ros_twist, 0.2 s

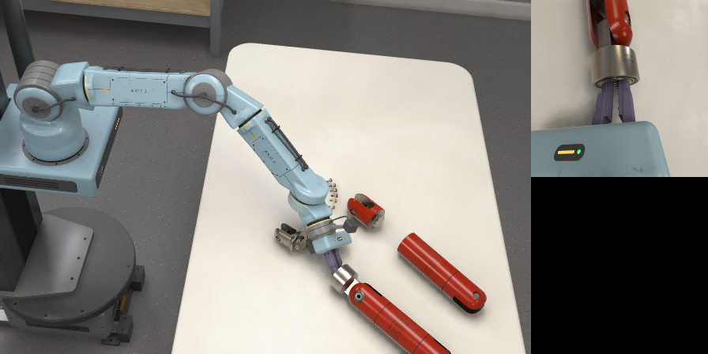R 794 -308 35, 43 -77 -48, -59 -64 50, 9. Base. Camera 627 -1206 1317, -1 67 -74, 99 8 6

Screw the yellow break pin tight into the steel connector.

twist: {linear: {x: 0.009, y: -0.016, z: 0.001}, angular: {x: -0.02, y: -0.04, z: 0.04}}
gripper: {position: 0.010}
cmd_vel: {linear: {x: 0.000, y: 0.000}, angular: {z: 0.00}}
